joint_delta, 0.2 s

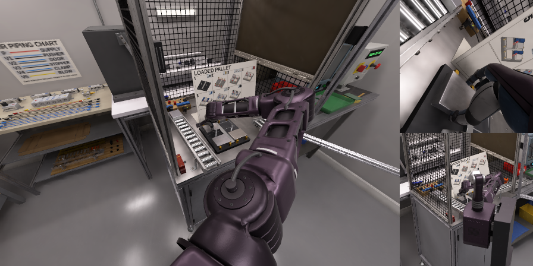R joints 63 104 -87 106 45 -56 64, 312 -587 40, -18 -20 -96, 71 -70 1, 36, tips 15 8 105, 14 75 105, 5 38 52, -8 35 47, -18 35 43. Torso joints 687. Base. Head -60 43. Camera 91 -76 514, 36 -63 -68, -87 -50 0

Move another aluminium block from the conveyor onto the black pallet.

R499500497499498504503485t502533492i502465493m500500500r500499501l500500500 B500500500
